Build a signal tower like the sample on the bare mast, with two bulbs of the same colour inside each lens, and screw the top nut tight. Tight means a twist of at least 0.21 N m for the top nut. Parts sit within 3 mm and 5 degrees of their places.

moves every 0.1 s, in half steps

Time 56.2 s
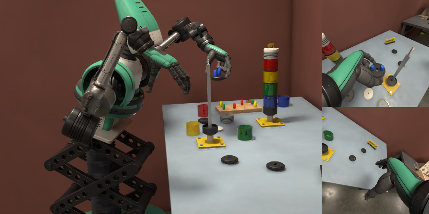C516 R501576567499600501597501477096t515488623i521606624m504606625r487607622l472604602e434597555 L548583653485584448404501529035t516487625i515419625m506455563r490457556l478458551e524550771

L458434507502460501500e499476479
L458434507502460501500e504476470
L458434507502460501500e506474461
L459434506502460501500e508472452
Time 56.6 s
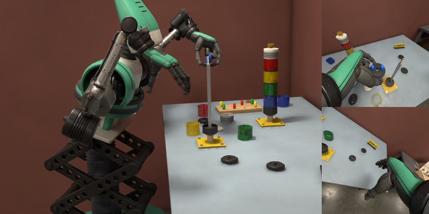C516 R501576567499600501597501477096t515488623i521606624m504606625r487607622l472604602e434597555 L540569655500584445400501501035t516487625i515419625m506455563r490457556l478458551e523545766

L461436497500462503500e503466438
L466438485500464503500e501462426
L478450464502470501500e504466413
L492462447502478501500
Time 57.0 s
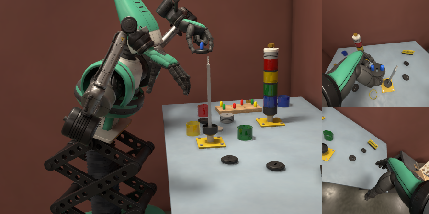C516 R501576567499600501597501477096t515488623i521606624m504606625r487607622l472604602e434597555 L534557652514584447403500476035t516487625i515419625m506455563r490457556l478458551e524538752

L502482450502488501500
L506492467500494500500
L504498485
hold
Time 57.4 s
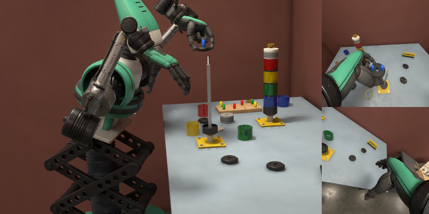C516 R501576567499600501597501477096t515488623i521606624m504606625r487607622l472604602e434597555 L535555645517584448405500470035t516487625i515419625m506455563r490457556l478458551e524535742

hold
hold
hold
L504502485498500499500
L510506469
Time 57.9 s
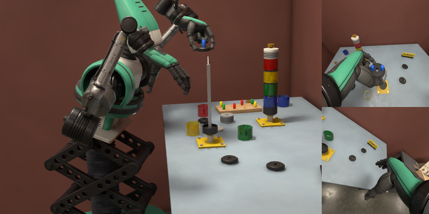C516 R501576567499600501597501477096t515488623i521606624m504606625r487607622l472604602e434597555 L535555643517584448405501470035t516487625i515419625m506455563r490457556l478458551e524535742

L513510452497498497500
L513512446496498499500
L507514459496498499500
L504514480
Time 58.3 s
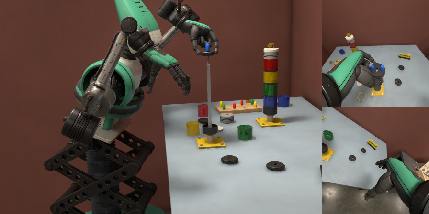C516 R501576567499600501597501477096t515488623i521606624m504606625r487607622l472604602e434597555 L538558634518582446405500469035t516487625i515419625m506455563r490457556l478458551e525535734

L501512496
L500510500
L500506500
hold
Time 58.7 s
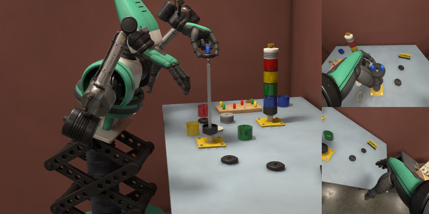C516 R501576567499600501597501477096t515488623i521606624m504606625r487607622l472604602e434597555 L538559633518582446405501469035t516487625i515419625m506455563r490457556l478458551e525536733

hold
L499500502
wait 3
L499512502
L499526502e500502503
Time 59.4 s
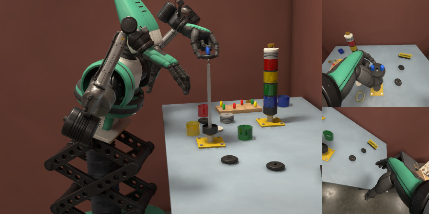C516 R501576567499600501597501477096t515488623i521606624m504606625r487607622l472604602e434597555 L538561634518582446405501469035t516487625i515419625m506455563r490457556l478458551e525536733

L500536500
L500534500
L500538500
L499546502
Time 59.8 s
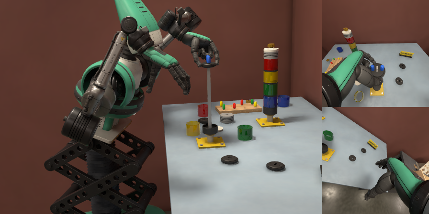C516 R501576567499600501597501477096t515488623i521606624m504606625r487607622l472604602e434597555 L538569633518582446405501469035t516487625i515419625m506455563r490457556l478458551e527538733

L499566502
L500586500e517520495
L500596500e518522491
L499598502e517524488
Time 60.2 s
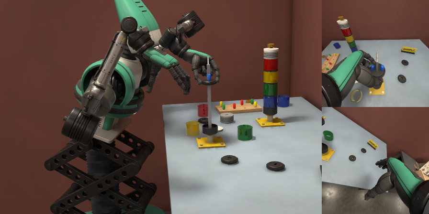C516 R501576567499600501597501477096t515488623i521606624m504606625r487607622l472604602e434597555 L538586633518582446405501469035t516487625i515419625m506455563r490457556l478458551e530542733

L497598503e518530484
L499598502e518532481
L500596500e516530480
L499594502e517536475
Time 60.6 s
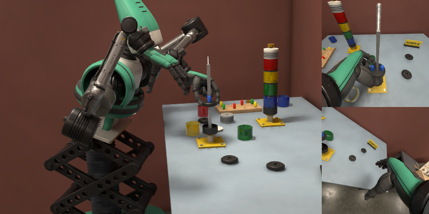C516 R501576567499600501597501477096t515488623i521606624m504606625r487607622l472604602e434597555 L538607634518582446405501469035t516487625i515419625m506455563r490457556l478458551e534548729

L499586502e525552479
L497576500e532570482
L499556502e524564489
L499536502e515544494
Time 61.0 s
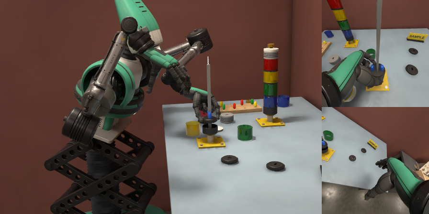C516 R501576567499600501597501477096t515488623i521606624m504606625r487607622l472604602e434598555 L538620634518582446405501469034t516487625i515419625m506455563r490457556l478458551e539560726

Le507522498
L499504502
L500500500
hold
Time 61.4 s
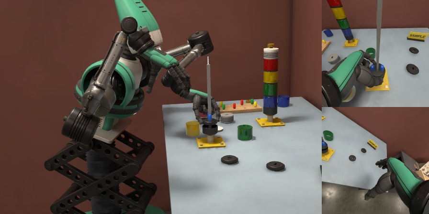C516 R501576567499600501597501477096t515488623i521606624m504606625r487607622l472604602e434597555 L538622634518582446405501469034t516486625i515419625m506455563r490457556l478458551e540563725

hold
hold
L500506500
L500514500e507522501
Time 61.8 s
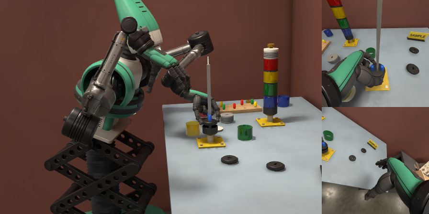C516 R501576567499600501597501477096t515488623i521606624m504606625r487607622l472604602e434597555 L538623634518582446405501469034t516486625i515419625m506455563r490457556l478458551e540563725

L499520502e508532499
L499518502e507530498
Le504520498
L499504502
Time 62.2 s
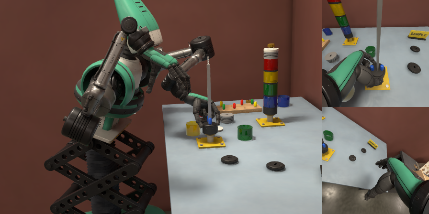C516 R501576567499600501597501477096t515488623i521606624m504606625r487607622l472604602e434598555 L538625634519582446405501469034t516486625i515419625m506455563r490457556l478458551e541568725

hold
hold
hold
L500502500500498500500t500493499i500507499
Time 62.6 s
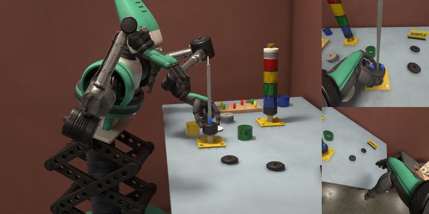C516 R501576567499600501597501477096t515488623i521606624m504606625r487607622l472604602e434597555 L538626634519582446405501469034t517487625i515419625m506455563r490457556l478458551e541569725

Lt499500500i500501500e503514497
Lt500501500i500499500e504522501
Lt500502500i500498500
Lt500502500i500498500e502512501
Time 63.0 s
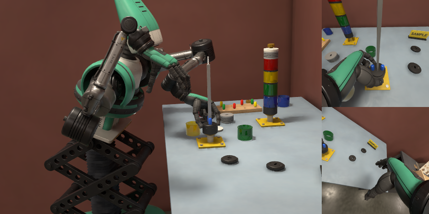C516 R501576567499600501597501477096t515488623i521606624m504606625r487607622l472604602e434597555 L538626634519582446405501468038t517489625i515417625m506455563r490457556l478458551e542571725

L497500503t500503500i500497500
L493498518t499508500i500492500m500501504r500500503l501502502
L488498537500502500500t499512500i500489500m500500506r500501504l501503503
L482492557m500500506r500502507l500502505
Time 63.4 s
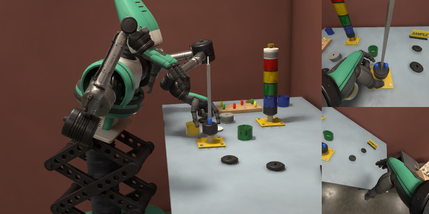C516 R501576567499600501597501477096t515488623i521606624m504606625r487607622l472604602e434597555 L537626638518582446405501469051t515498625i515407625m506456567r490458559l479461553e543572728

L477488569m500500506
L481490559m500501505r500499503l500500502e498490544
L487494538m500501504r500500502l501500502
L493496518r500500502
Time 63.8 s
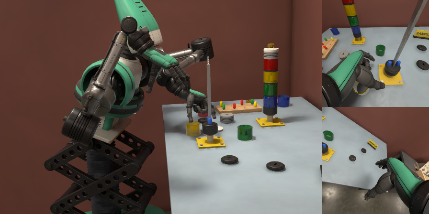C516 R501576567499600501597501477096t515488623i521606624m504606625r487607622l472604602e434598555 L533624649518582446405501469056t515502625i515405625m506456573r490459564l479461557e543571738

Lm500500501
Ll500500502
Lr500501501
hold
Li501499500m500500501
Lt500503500i503496500m500499512
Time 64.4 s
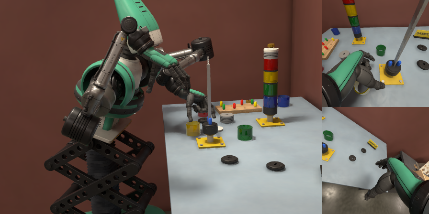C516 R501576567499600501597501477096t515488623i521606624m504606625r487607622l472604602e434597555 L533624649518582446405501469056t515502625i515404625m506456575r490460566l478461559e542571738

Lt500506500i506493500m499487534
Lt500509499i506492500m499457548
Lt500507498i506494499m500442538
Lm501451517
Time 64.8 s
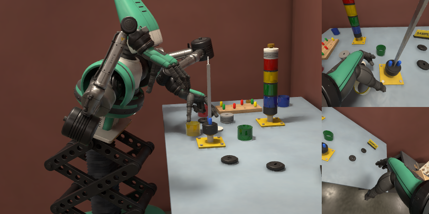C516 R501576567499600501597501477096t515488623i521606624m504606625r487607622l472604602e434597555 L533624649518582446405501469092t515510623i522396625m505410626r490460566l478461559e542571738

hold
Lm501490500
Lt500501500m501496500
hold
hold
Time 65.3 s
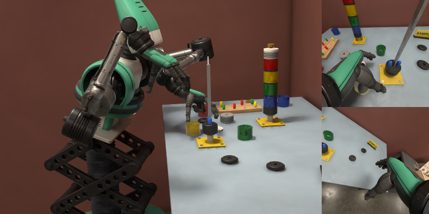C516 R501576567499600501597501477096t515488623i521606624m504606625r487607622l472604602e434597555 L533624649518582446405501469096t515512623i524395624m507394626r490460566l478461559e542571738

hold
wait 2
L501496498499500502500
L507490495496502505500e501524511
L513482493492502507500e504542524
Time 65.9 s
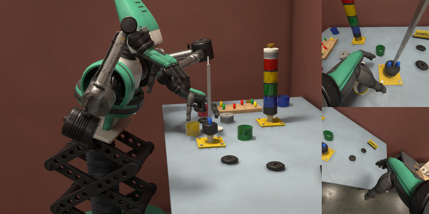C516 R501576567499600501597501477096t515488623i521606624m504606625r487607622l472604602e434597555 L534623648516582445405498470096t515512623i524395624m507394625r490460566l478461559e543572739

L525476495489502507500e502556532
L537472499488500508500e500566544
L554470510488498508500e493578553
L572474525488494506500e485584563
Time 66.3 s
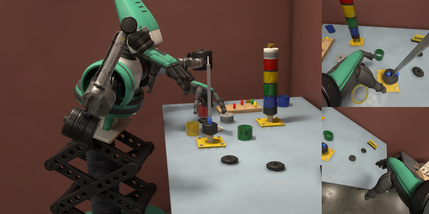C516 R501576567499600501597501477096t515488623i521606624m504606625r487607622l472604602e434597555 L542617649512578438405490470096t515512623i524395624m507394625r490460566l478461559e543585747

L589480546490492502500e475584570
L600490568494488501500e465584575
L606500588500484500500e457578576
L605510606505482497500e448566574
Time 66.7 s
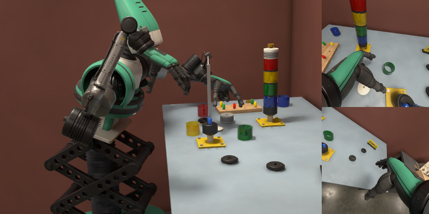C516 R501576567499600501597501477096t515488623i521606624m504606625r487607622l472604602e434598555 L563615663516577438408488462096t515512623i524395624m507394625r490460566l478461559e536602762

L598518618511480496500e445554571
L586524623515482494500e446542564
L571526619517484495500e449532557
L555524606518486497500e455522546
